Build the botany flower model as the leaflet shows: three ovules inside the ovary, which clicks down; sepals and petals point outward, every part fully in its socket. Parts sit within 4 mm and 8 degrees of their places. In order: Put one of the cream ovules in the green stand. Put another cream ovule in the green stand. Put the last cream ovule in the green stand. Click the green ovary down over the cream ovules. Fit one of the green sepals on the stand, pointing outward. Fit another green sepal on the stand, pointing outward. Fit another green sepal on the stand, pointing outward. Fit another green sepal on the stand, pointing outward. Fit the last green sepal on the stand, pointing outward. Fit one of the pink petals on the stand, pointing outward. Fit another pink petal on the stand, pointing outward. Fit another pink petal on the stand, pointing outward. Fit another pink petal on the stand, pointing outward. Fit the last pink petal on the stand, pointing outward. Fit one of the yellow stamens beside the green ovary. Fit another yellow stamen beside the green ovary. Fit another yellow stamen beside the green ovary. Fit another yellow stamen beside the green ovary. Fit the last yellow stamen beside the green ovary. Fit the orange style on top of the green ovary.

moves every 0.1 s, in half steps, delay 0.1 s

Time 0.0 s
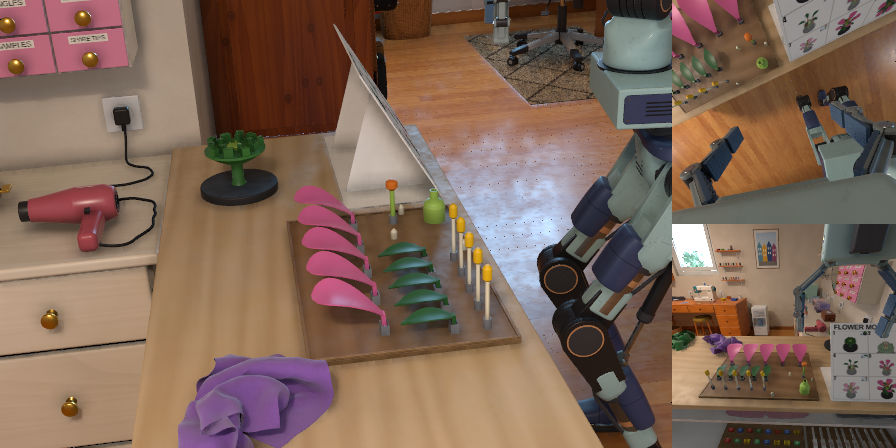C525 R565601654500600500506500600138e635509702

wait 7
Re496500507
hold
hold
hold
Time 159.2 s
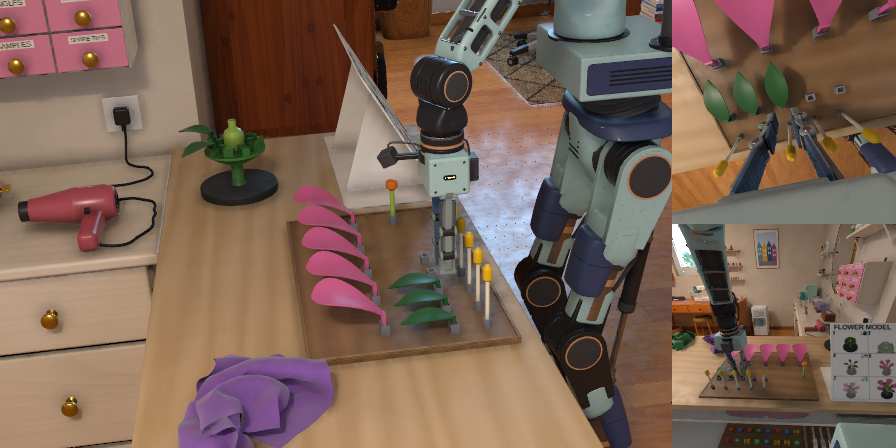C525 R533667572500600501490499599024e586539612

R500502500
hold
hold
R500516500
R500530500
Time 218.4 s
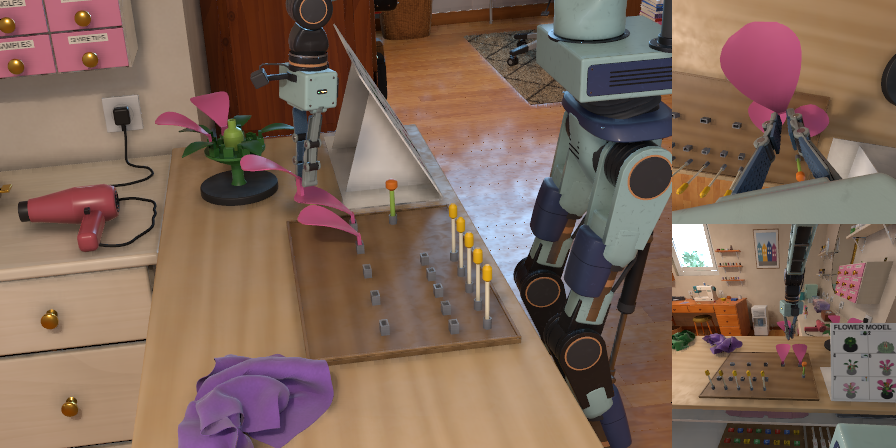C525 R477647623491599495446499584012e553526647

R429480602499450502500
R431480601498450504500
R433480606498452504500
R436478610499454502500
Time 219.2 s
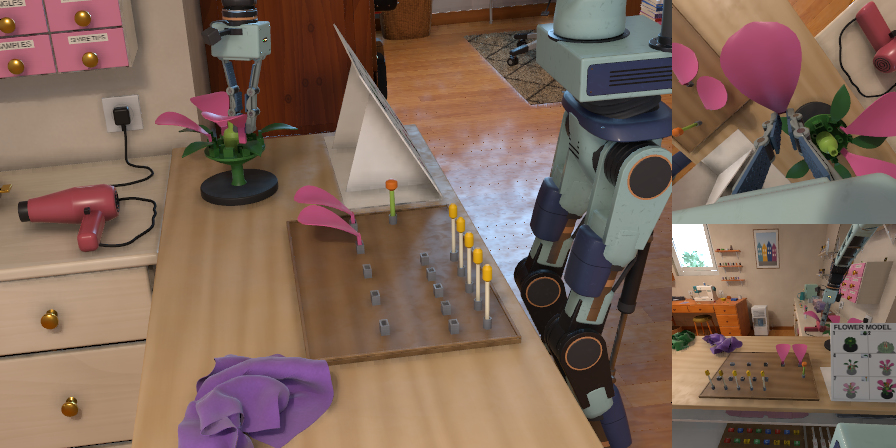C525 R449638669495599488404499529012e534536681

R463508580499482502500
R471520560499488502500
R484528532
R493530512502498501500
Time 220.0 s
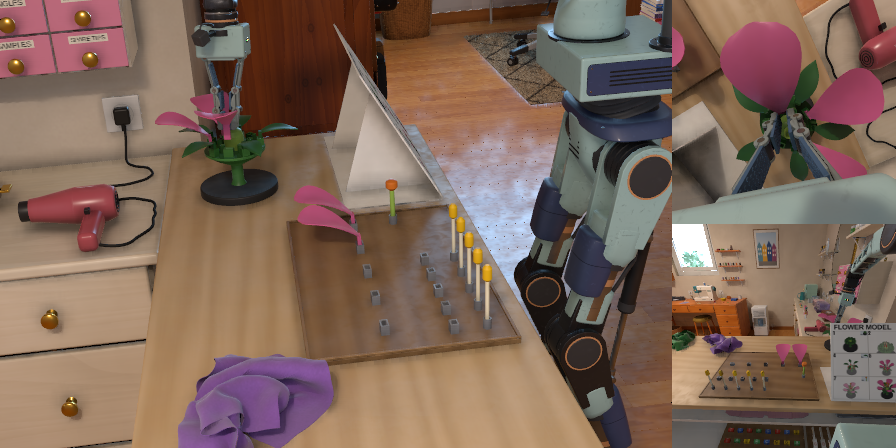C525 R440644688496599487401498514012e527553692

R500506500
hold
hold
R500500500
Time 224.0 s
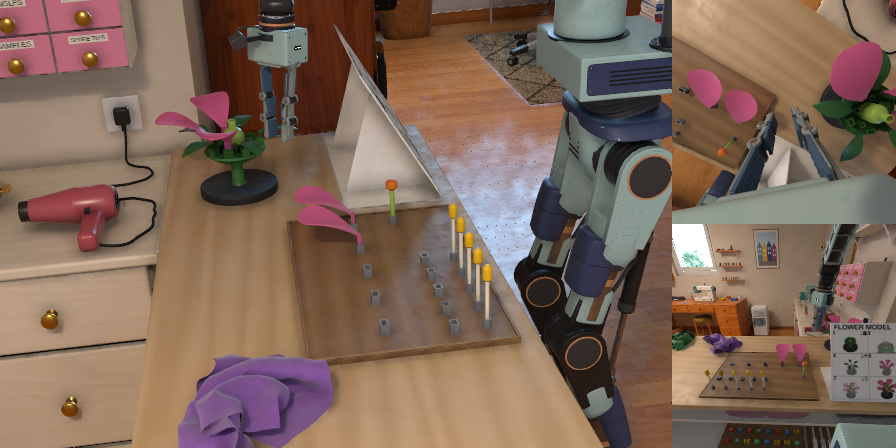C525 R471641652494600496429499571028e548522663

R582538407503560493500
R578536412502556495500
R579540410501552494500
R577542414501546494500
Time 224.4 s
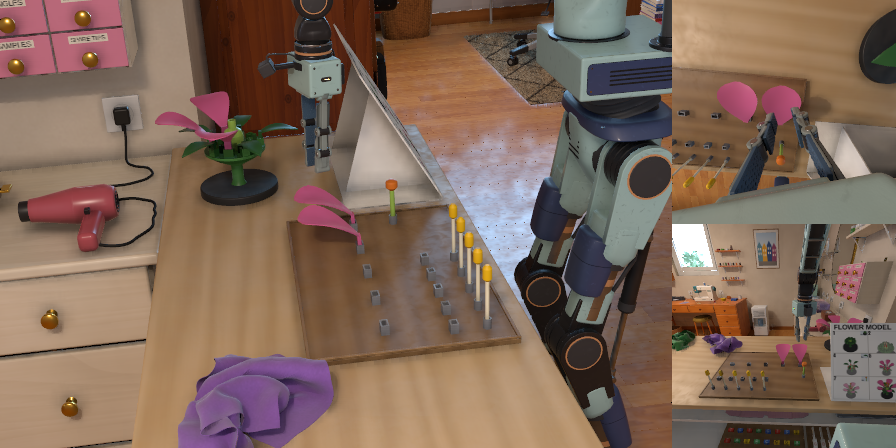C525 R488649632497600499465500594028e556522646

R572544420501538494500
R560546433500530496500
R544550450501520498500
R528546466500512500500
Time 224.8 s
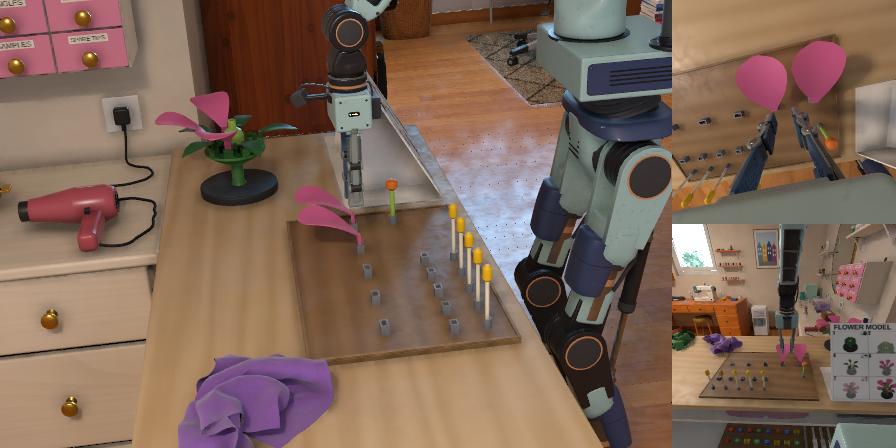C525 R500658618500600500486500599028e561526637

R514540482
R508530492498502499500
R503516497
R500508500
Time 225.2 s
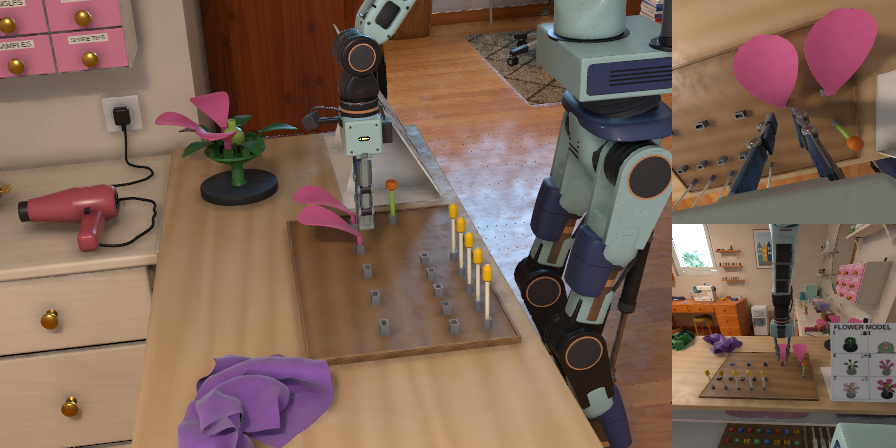C525 R503666615500600500490500600028e561531632

hold
R500502500
hold
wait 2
R500516500
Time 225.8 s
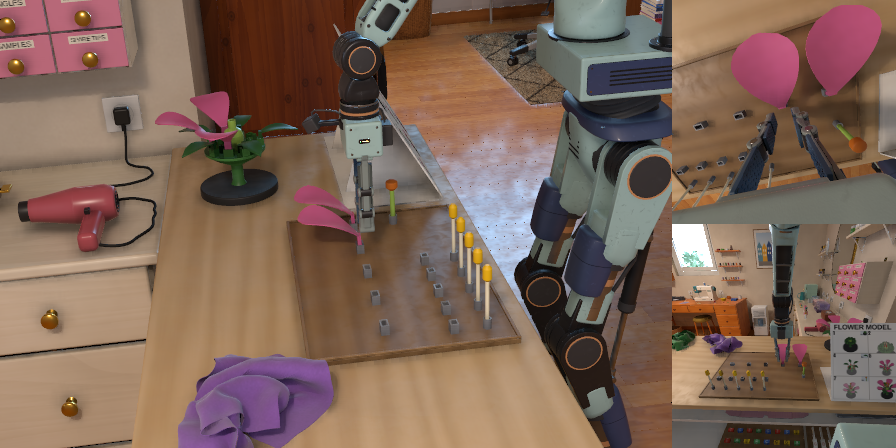C525 R503666615500600500490500600028e561531633

R501530498
R501534498
R500524500
R502514501
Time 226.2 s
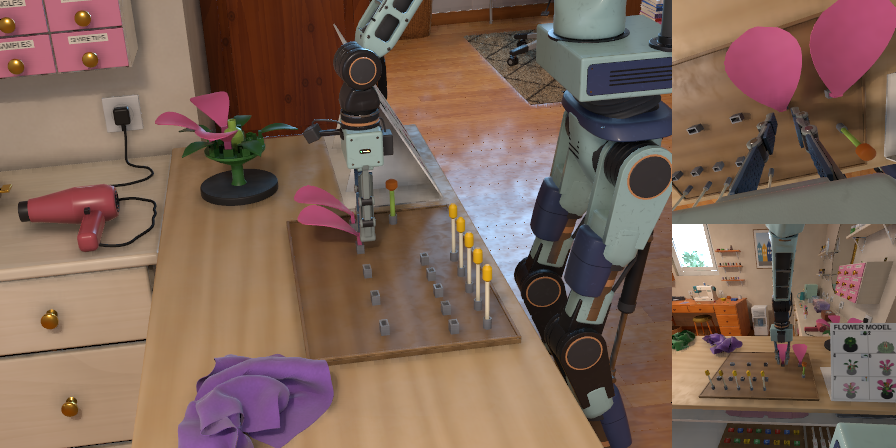C525 R503671614500600500490500600028e559535632

hold
R500502500
R498500499500500500472
hold
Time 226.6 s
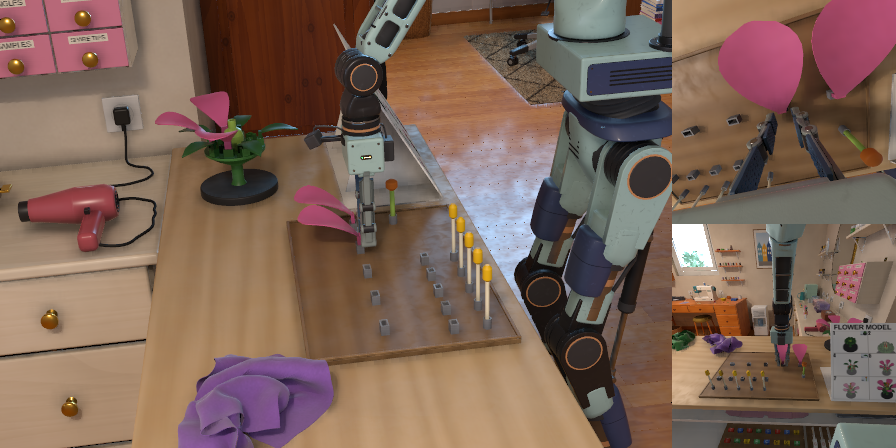C525 R504673614500600500490500600028e558536631

R500500500
hold
hold
hold
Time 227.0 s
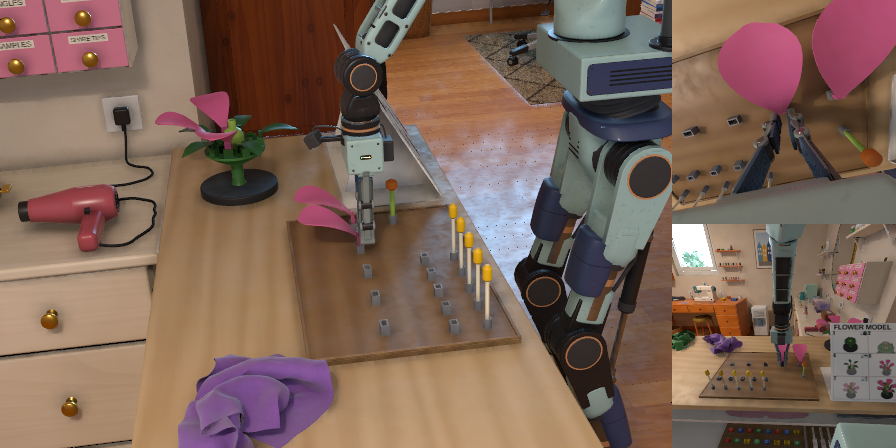C525 R504673614500600500490500600012e558536631

hold
hold
R500478500
R498454504e518472504
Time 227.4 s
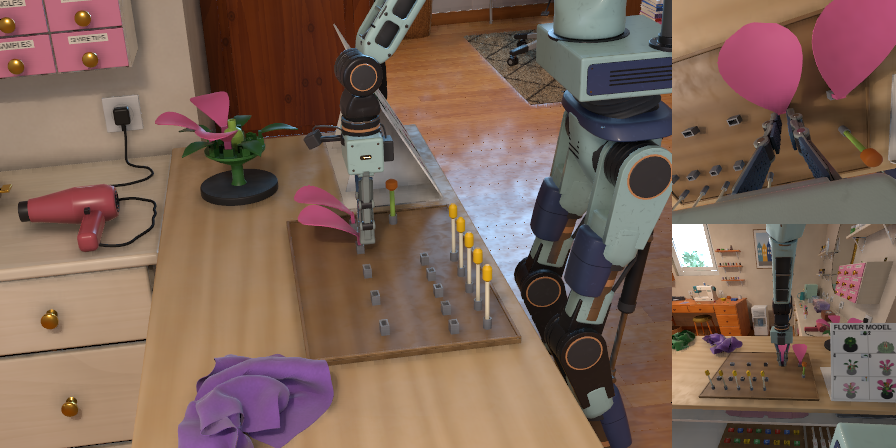C525 R504673614500600500490500600012e558536631

R489432519500508500500
R475422537500520500500
R455428561500536500500
R444446582501552498500
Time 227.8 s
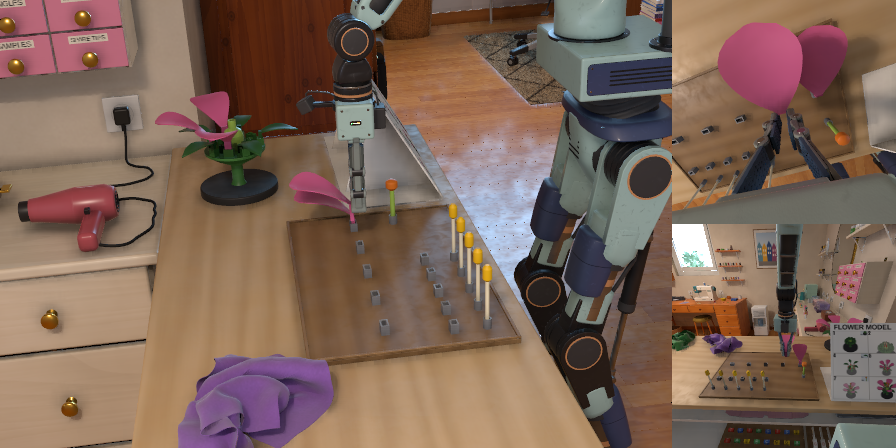C525 R500658620499600500501500600012e562527635

R437462593500566500500
R435470594501576503500
R438476591502580501500
R439478589502582501500
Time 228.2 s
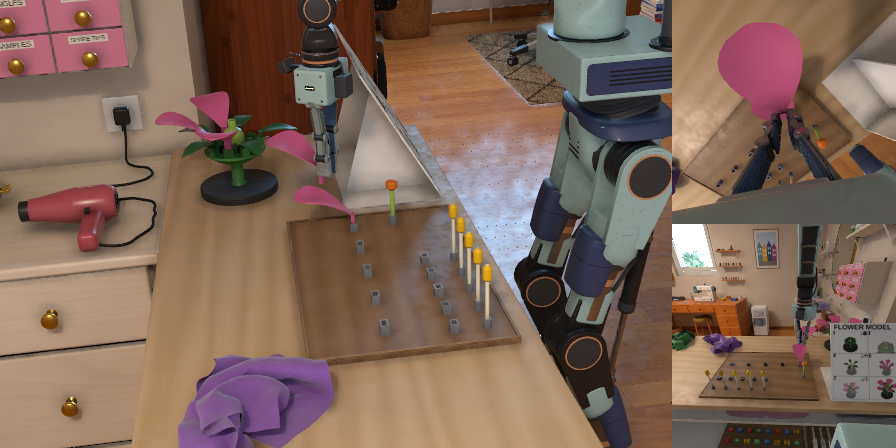C525 R486650640499600501550500586012e558525641

R440480585502582501500e472526509
R443480584503582503500
R445480581504580502500
R445480581502582501500
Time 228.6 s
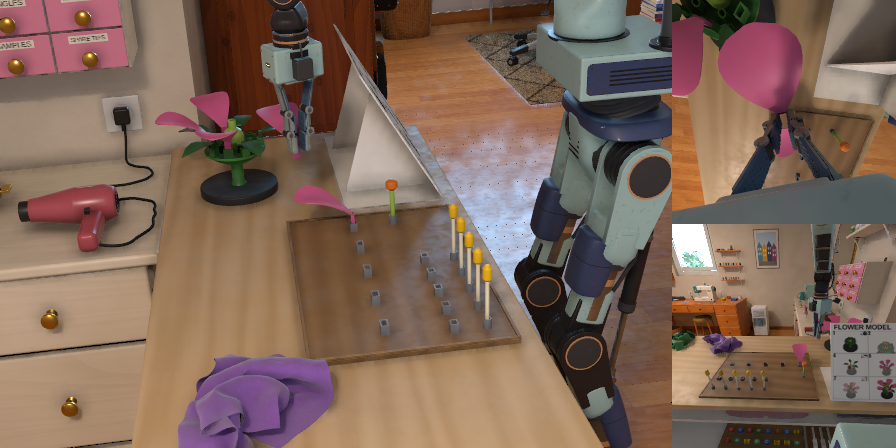C525 R474645659499600503591500541012e551531644

R443480584502582501500
R442478586502582501500
R438476591502582501500
R435478594502578501500
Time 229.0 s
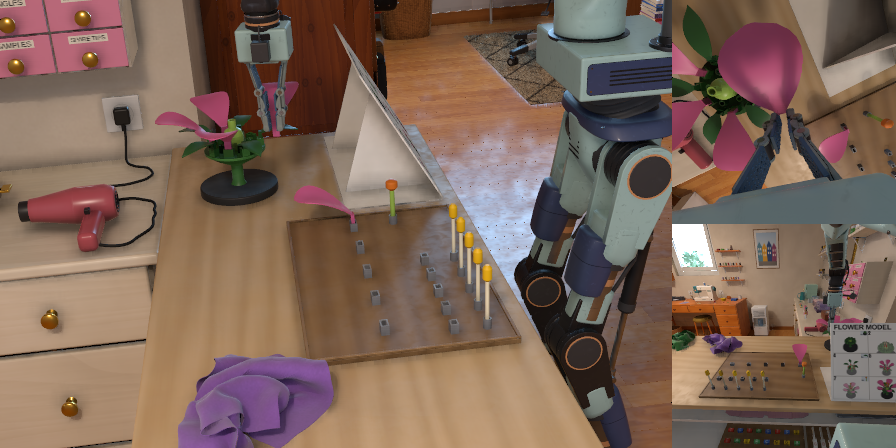C525 R461640677502600504598499480012e542539651

R439486589502566501500
R444492582502556501500
R456508566502540501500
R465520550501526503500
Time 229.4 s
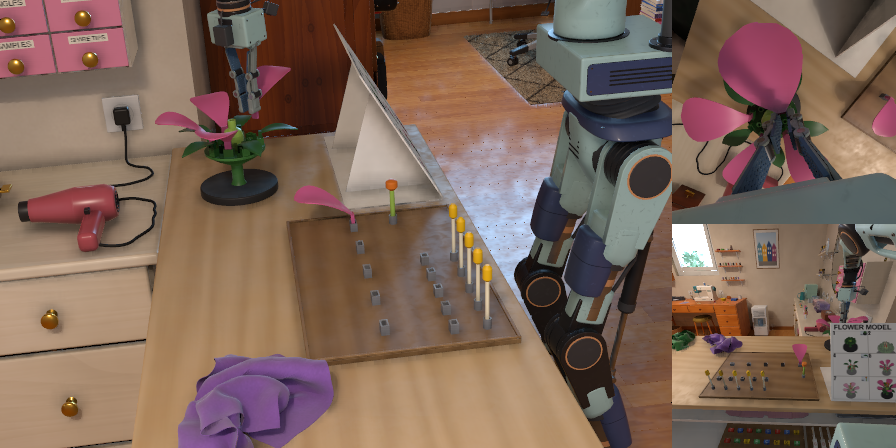C525 R449637696504600504578499437012e531551667

R481528524499512502500
R492528508
R498522499
R501514498
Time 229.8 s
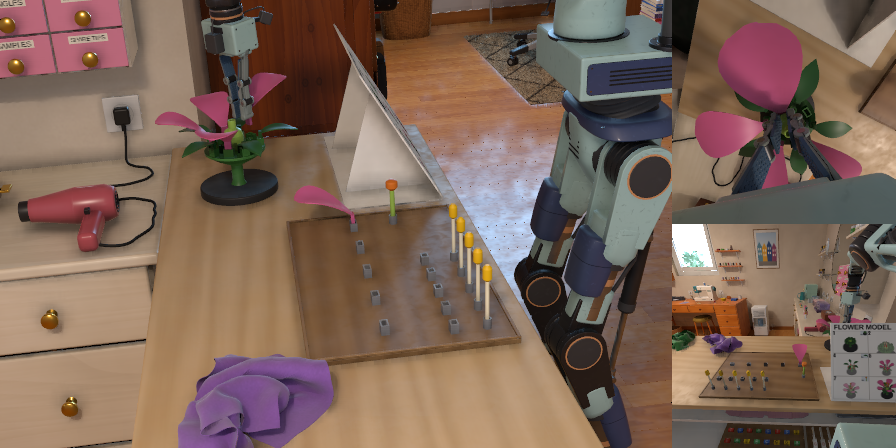C525 R445643701504600504572499431012e527559676

R500508500
R500506500
R500506500
hold
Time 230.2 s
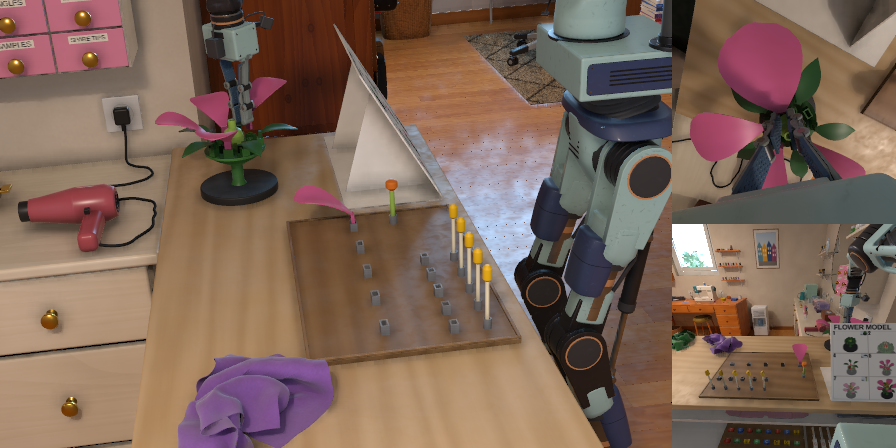C525 R446645700504600504573500431012e527560676

R500502500
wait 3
R502502501
R503504503
R502506505
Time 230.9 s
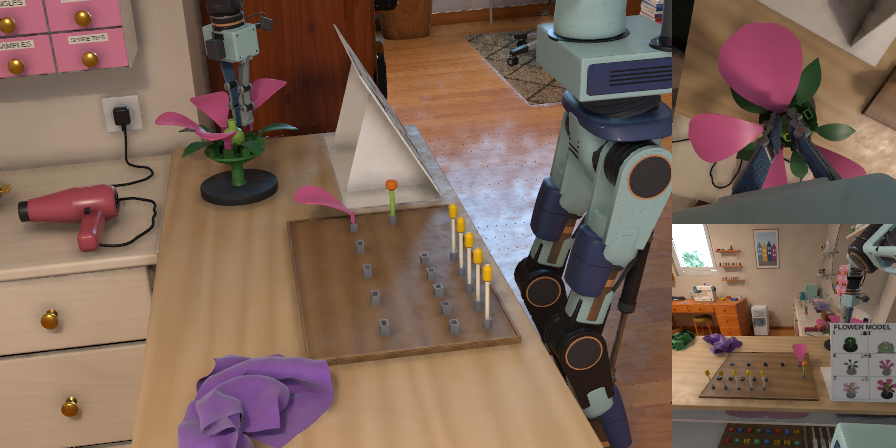C525 R446646701504600504573500431012e527560676

R501510503
R502512501
R500512500
R500510500
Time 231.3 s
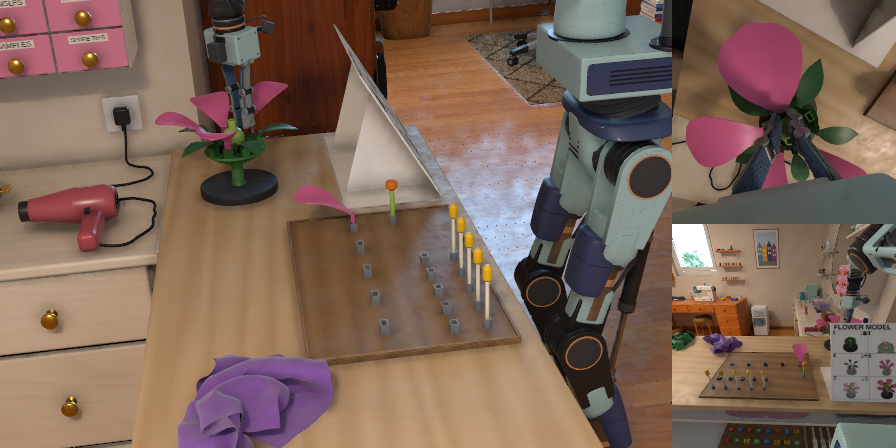C525 R446648701504600504573500431012e526561676

R500510500
R500510500
R500510500
R500510500e500510496
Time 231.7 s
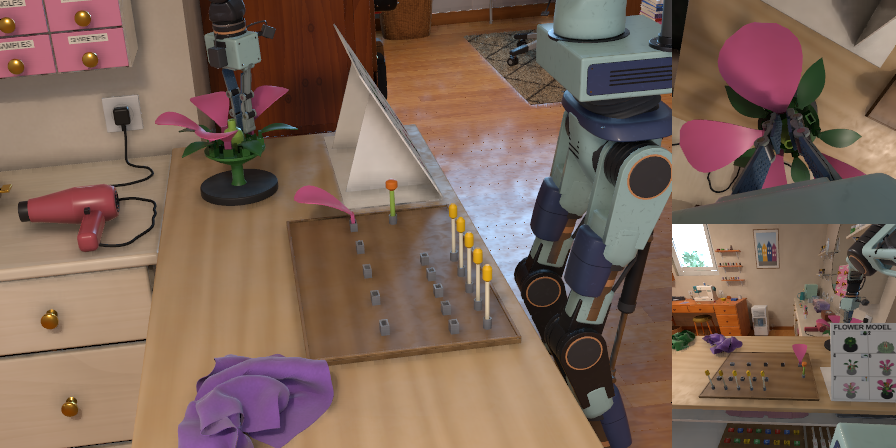C525 R446650701504600504573500431012e526562676

R500510500e498514495
R500508500e498508499
hold
hold
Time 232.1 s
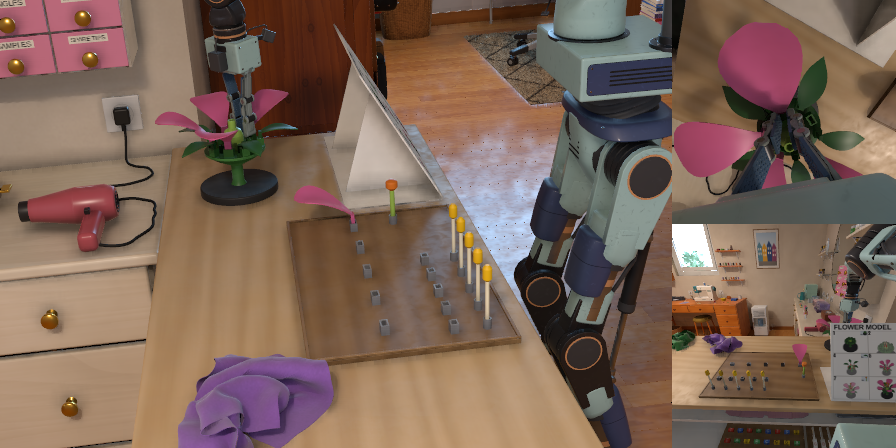C525 R446652701504600504573500431012e526564675

hold
R500504500500500500510
R500504500500500500509
hold
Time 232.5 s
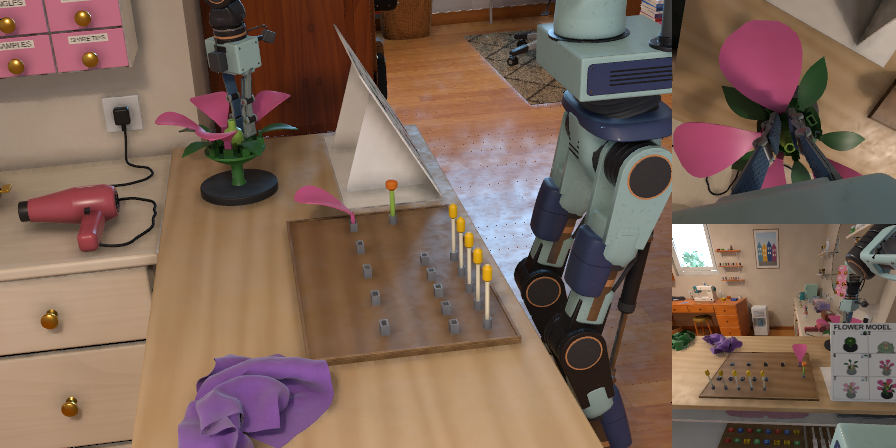C525 R446652701504600504573500431019e526564675

hold
R499490502
R499468502
R505440493500496500500
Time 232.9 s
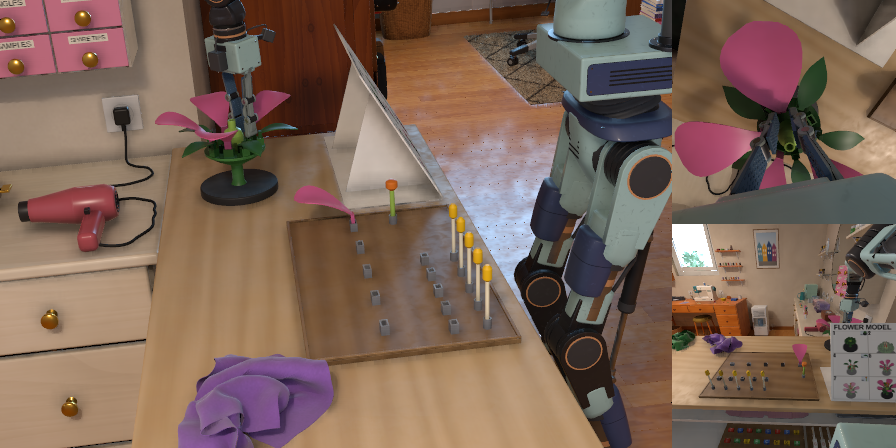C525 R446649701504600504573500431021e526562676

R513418475500488500500
R524424450500468500507
R539452421500440500500
R549484410500424500500
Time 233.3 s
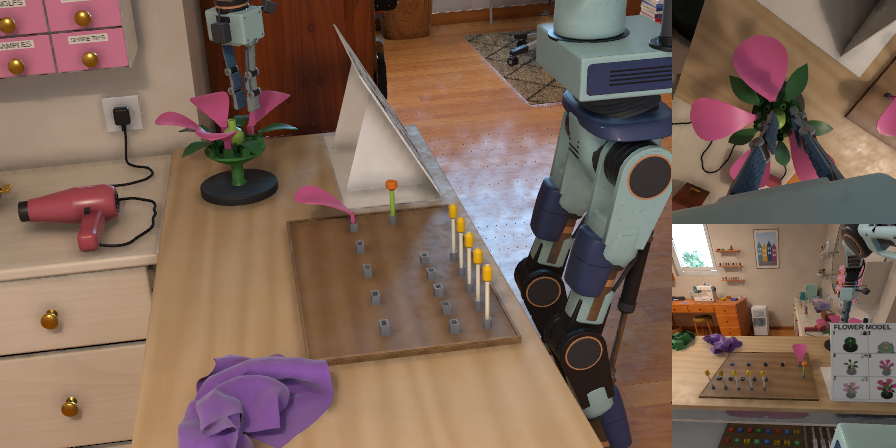C525 R451635691502600504588500452028e533547665

R551500415498418499500e549448430
R551508424498414499500
R549510430498416499500
R550508432498416499500
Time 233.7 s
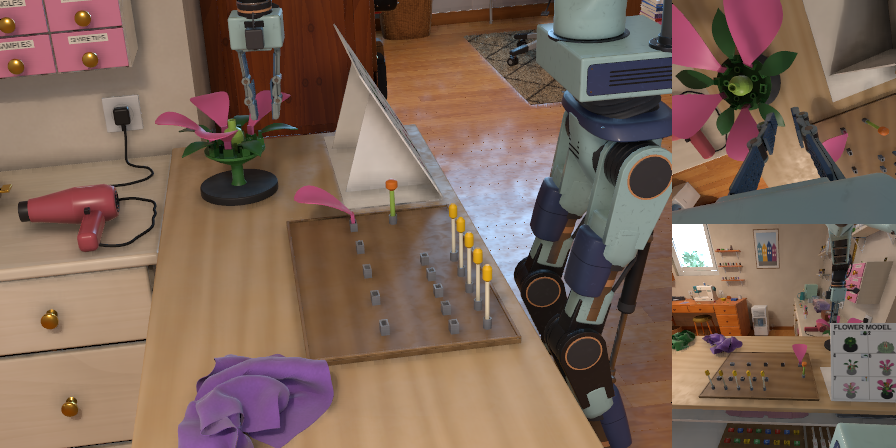C525 R460636676499600504600500505028e541538654

R552508438499416497500
R556508437499414497500
R559508436499414497500
R563508436499414497500
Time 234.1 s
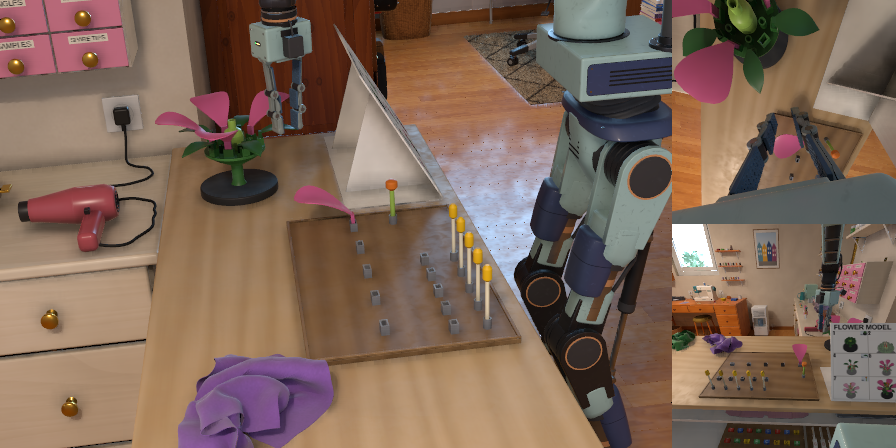C525 R472638662498600502577500563028e549528649

R568510436499414497500e539462491
R572518436499418497500e538468488
R580532433499422497500
R580550437499432497500
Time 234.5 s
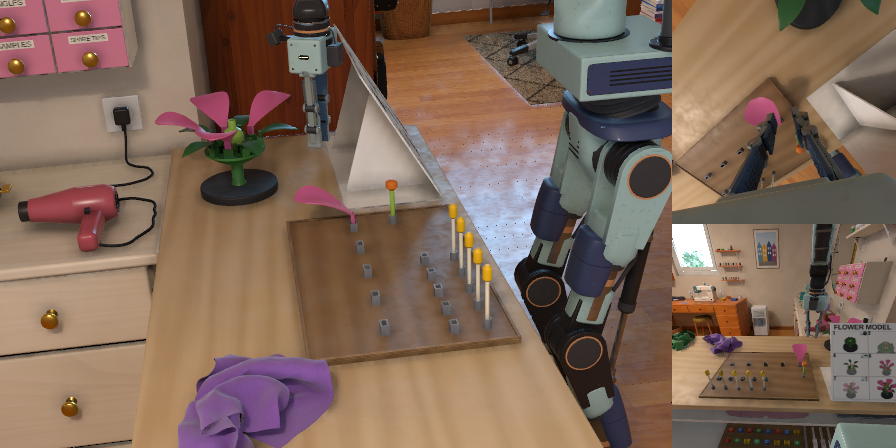C525 R487641647499600500525500597028e558520647

R568568449501450498500
R548576466501470498500
R529574480499484497500
R513562490498494499500
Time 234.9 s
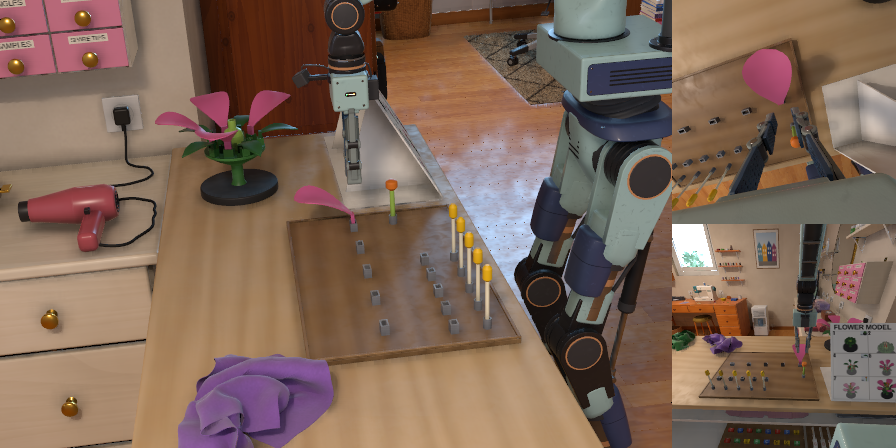C525 R500656638500600501492499600028e560520644

R506550496
R503532499500500500500
R500516500
R500508500
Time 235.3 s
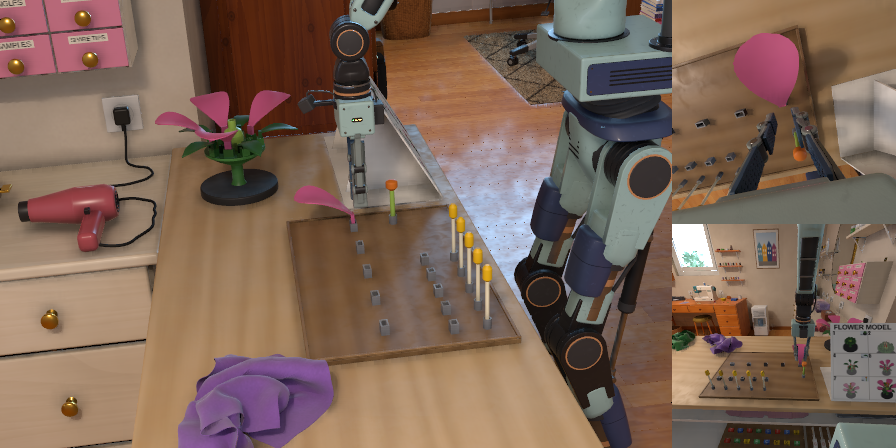C525 R501665637500600500490500599028e556526642

R500504500
R500502500
hold
hold
R500518500
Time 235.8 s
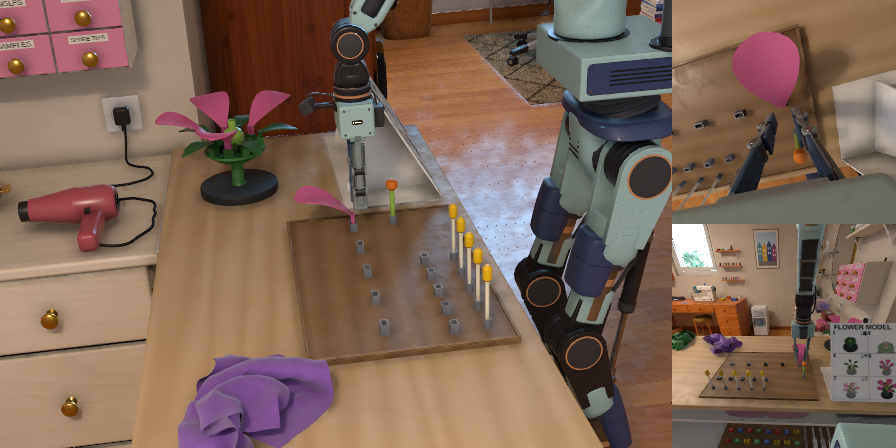C525 R501666637500600500490500599028e556527642

R497534501
R497536501
R497528501
R500516500
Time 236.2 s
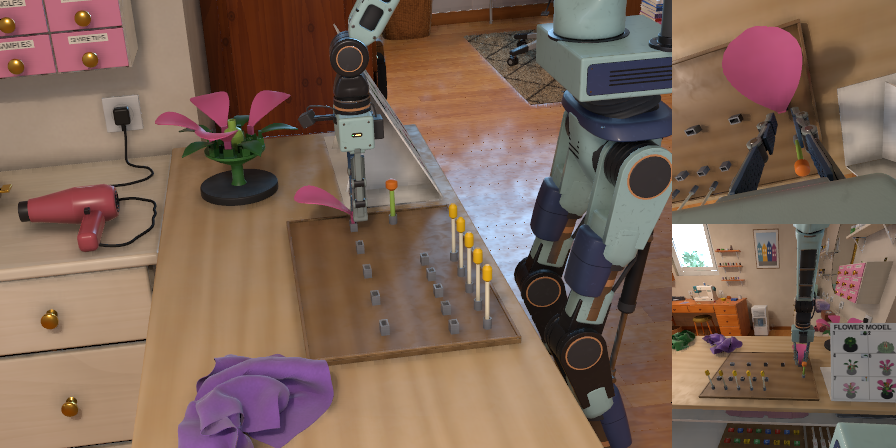C525 R501672637501600500490500600028e553530642

hold
hold
R500500500500500500472
hold
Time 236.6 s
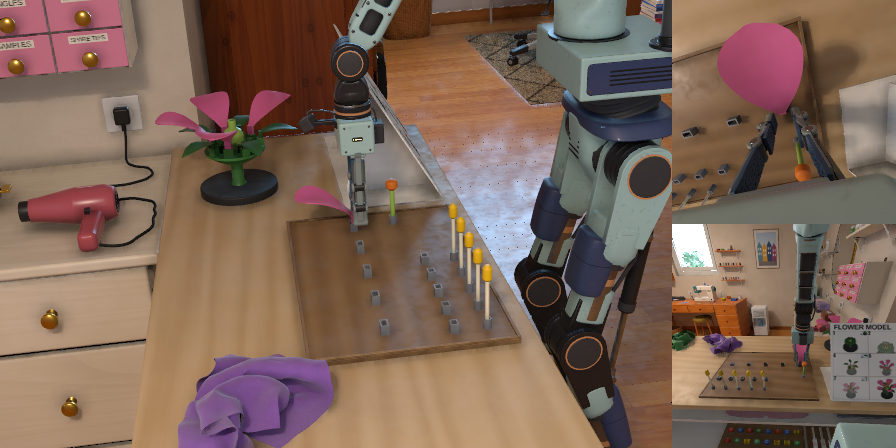C525 R501673637500600500490500599028e552532641

hold
hold
hold
hold
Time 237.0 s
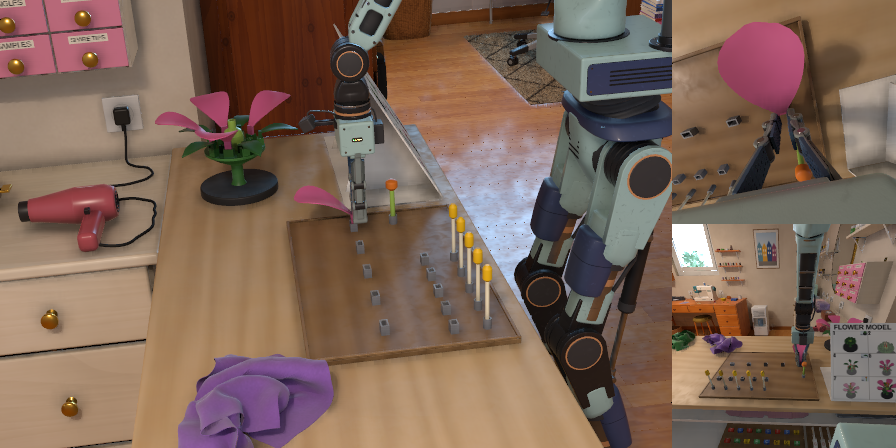C525 R501674637500600500490500599012e552532641

hold
hold
R500476500
R500450500
R499420502500498500500e537450505
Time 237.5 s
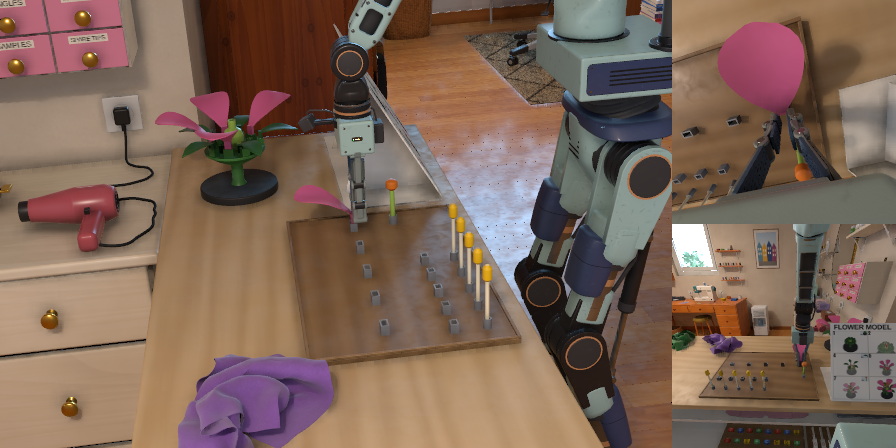C525 R501672637500600500490500599012e553531642

R491402505500492500500e541444511
R469398517500474500500
R444406532500454500500
R428436545500436500500
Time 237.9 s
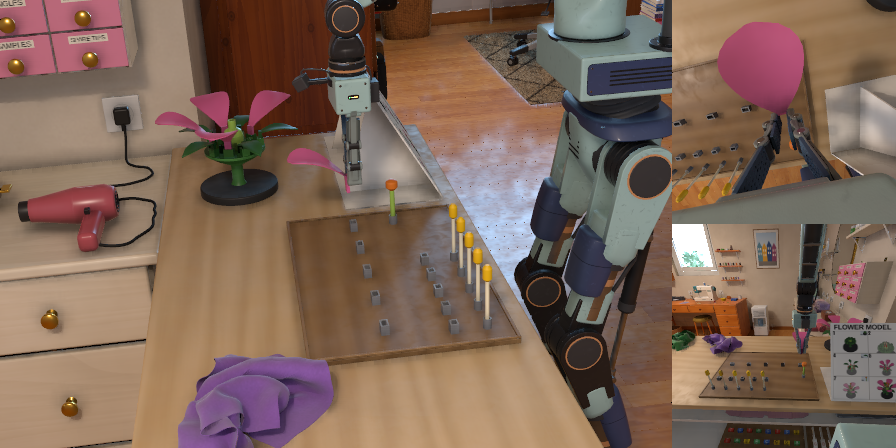C525 R498652638499600500481500598012e560519645

R426462548500422500500
R432480549499416502500
R438488547498416504500
R442490547498416504500
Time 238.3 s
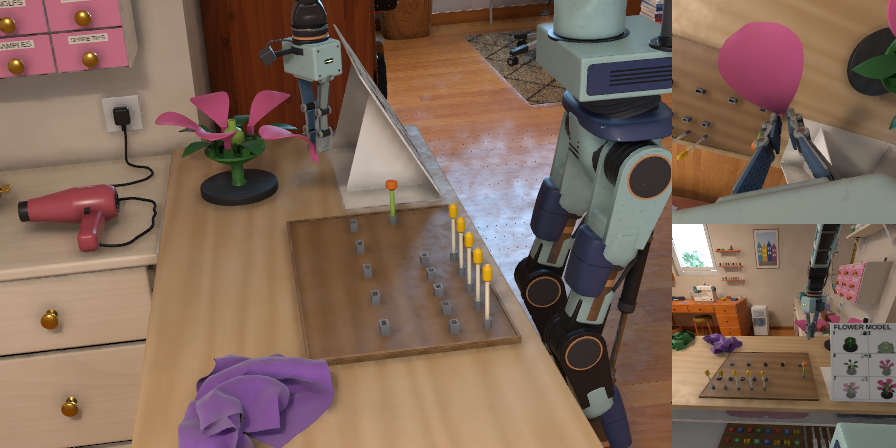C525 R483642648500600499432501573012e553519658

R446492548499414502500e466518548
R450494550499416502500e468522547
R451492551499416502500e468522552
R452492553497416501500e468526553
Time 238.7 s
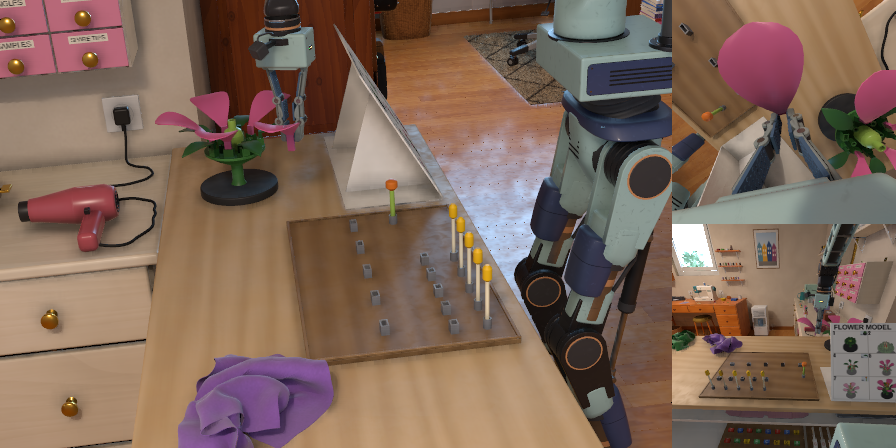C525 R471640659500600498402501518012e545523669

R451492557497414501500
R453494562500414500500
R450492568500416500500
R451496570498422499500
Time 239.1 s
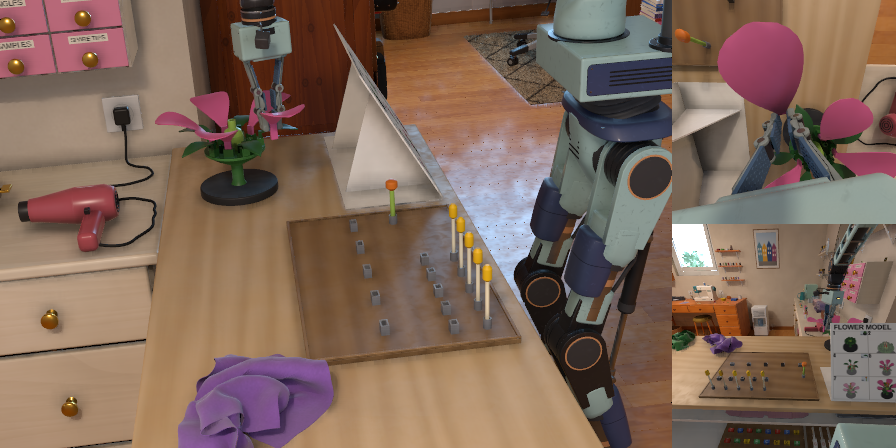C525 R461639671502600498411501455012e538529681

R452502573498428499500
R459510569499442502500
R466518557499456502500
R478524536502474501500
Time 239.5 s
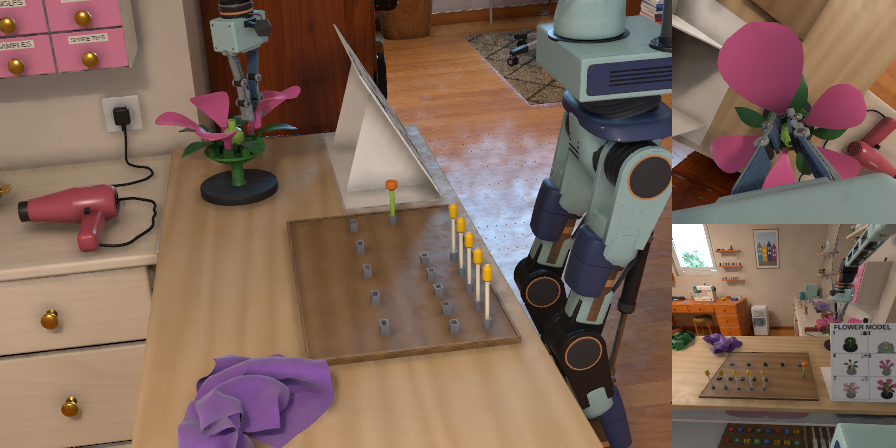C525 R451639687504600498445501416012e531541691

R488526521502488501500
R495520507
R499512502
R500510500500500500500
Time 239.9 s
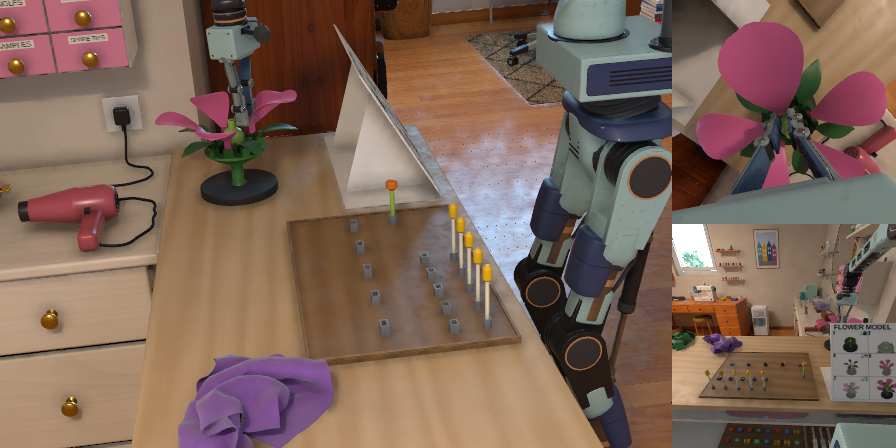C525 R448644692504600499456500410012e529548694

R500508500
R500506500
hold
hold
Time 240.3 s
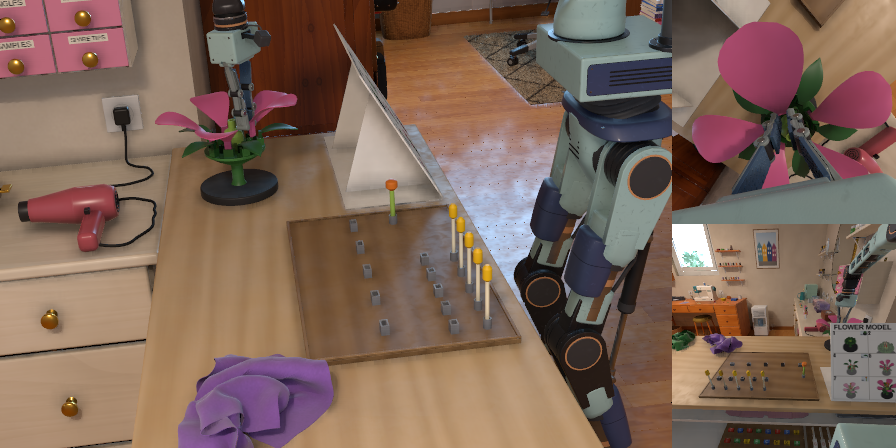C525 R448646692504600499456501410012e529549694

hold
R500500500
R499502497
R500506496
R500510496
R501512498
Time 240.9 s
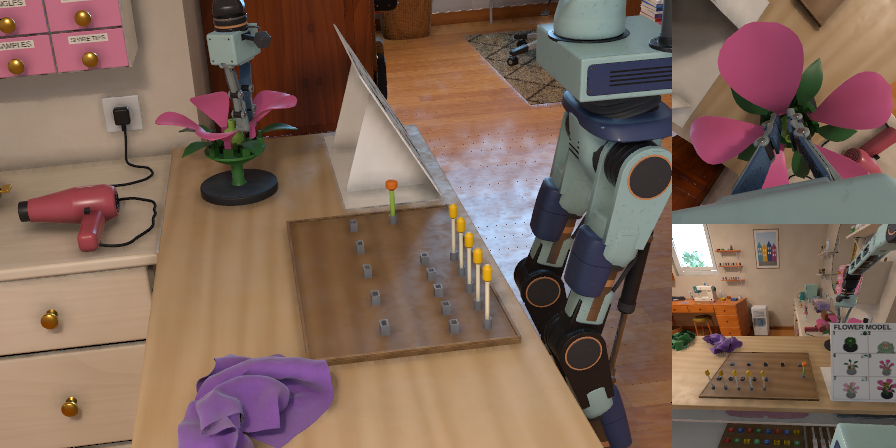C525 R448646692504600499456501410012e528549694

R500512500
R500510500
R500510500
R500512500
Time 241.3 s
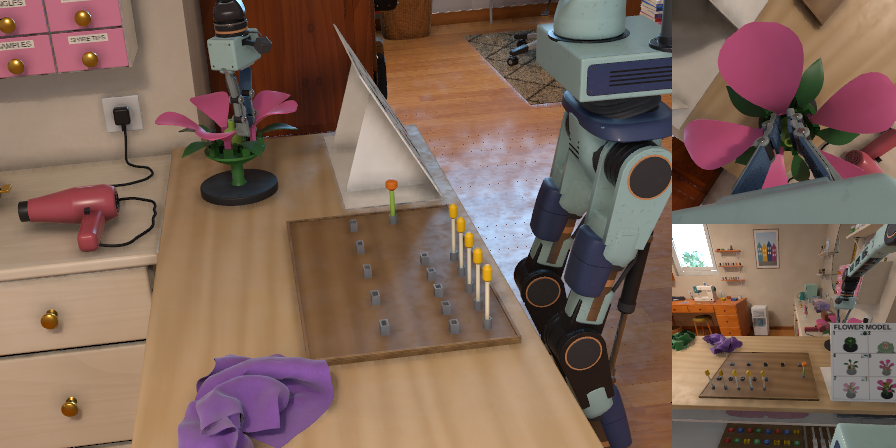C525 R448649691504600499456501410012e528550694

R500512500
R500510500
R500510500
R500510500
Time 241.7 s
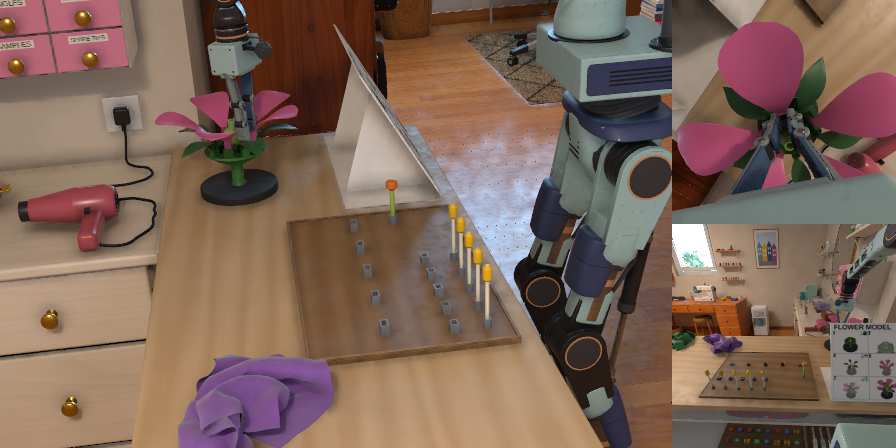C525 R448651691504600499456501410012e528551694

R500506500
hold
hold
R500502500500498500510
R500502500500498500509
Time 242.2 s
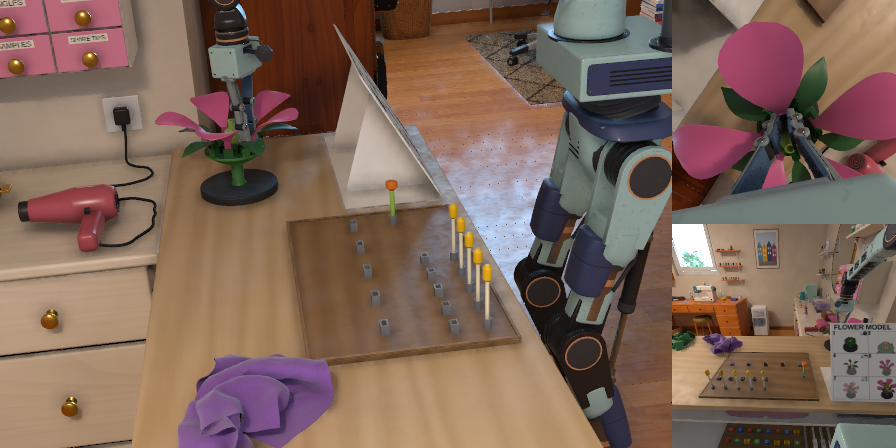C525 R448652691504600498456500410012e528552694

hold
hold
R500490500
R500468500
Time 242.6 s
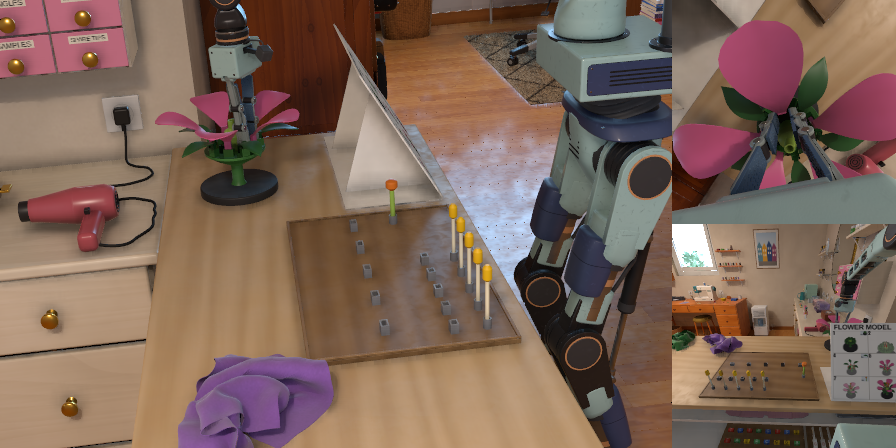C525 R448652691504600499457500410021e528552694

R505438493500504500500
R513414480500508500500
R531418455499520497507
R552442427499540497500
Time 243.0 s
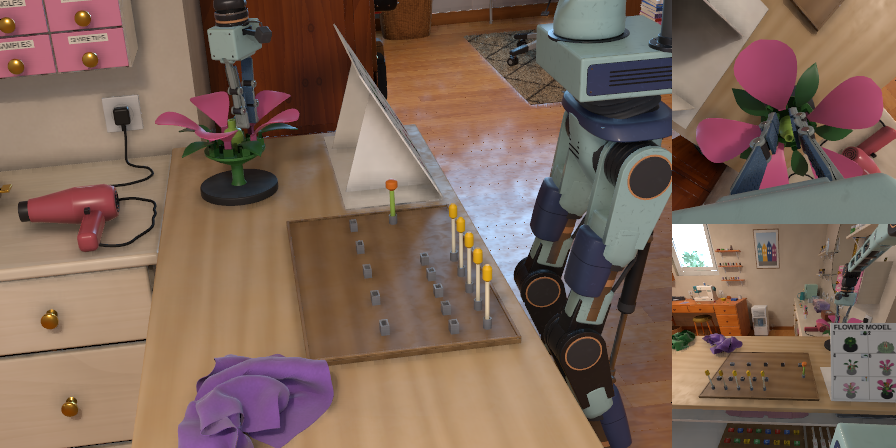C525 R449641690504600498455500411021e530544693

R569474408499556497500
R576494402497566497500e544430445
R578506403495574496500
R580510404495580496500
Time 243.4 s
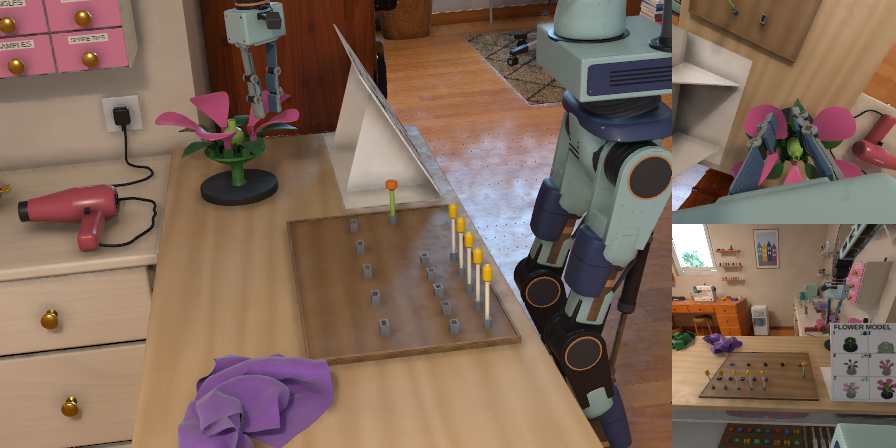C525 R462633671504600496425500434028e539527684

R583510406496584498500
R583508412496586498500
R582508414495586498500
R583510416495586498500
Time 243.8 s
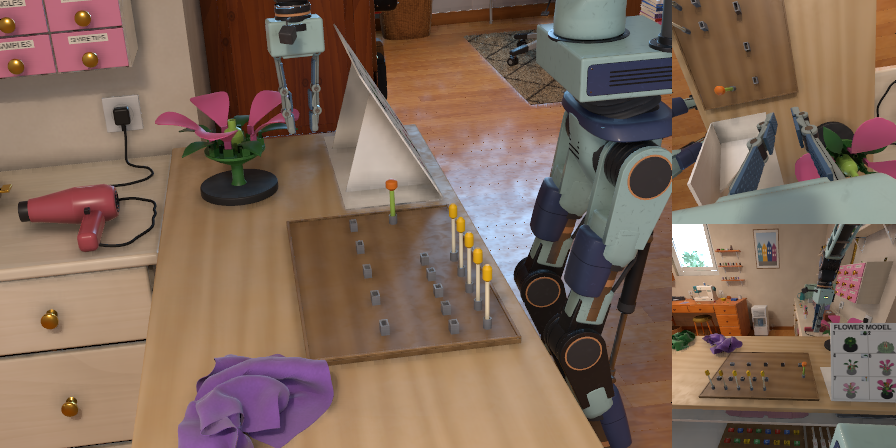C525 R480635651500600491400499491028e551515672

R587510416496584498500
R589508417496584500500e572470431
R591508418497582501500e576476431
R595508419497580501500e578482432
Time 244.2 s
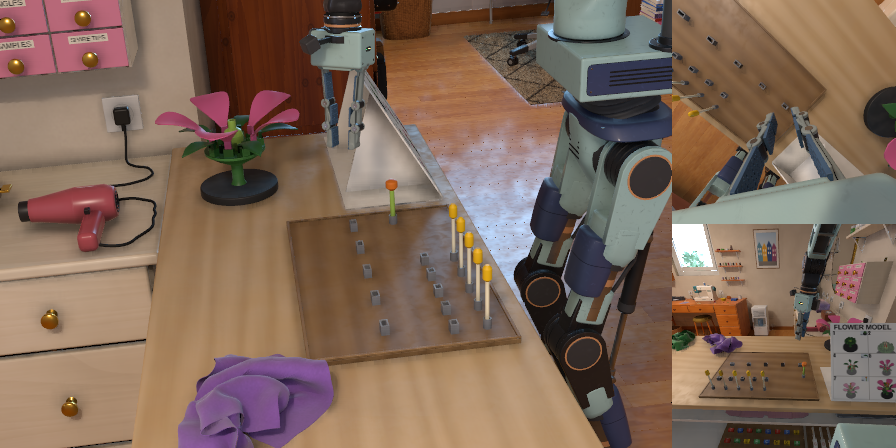C525 R499637633494599489415500552028e565507659

R598510421497576501500e583488432
R598510423497568501500e585496432
R594512426500560500500
R592516431500550500500
